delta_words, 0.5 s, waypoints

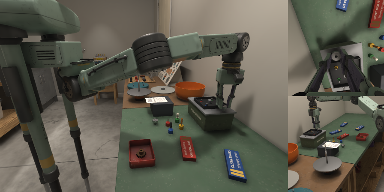R 341 253 580, 0 100 0, -99 0 10, 25. Base. Camera 382, -1 35 94, 100 2 0

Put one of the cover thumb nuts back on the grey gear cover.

R away 1 cw 35 close 25 B500500500
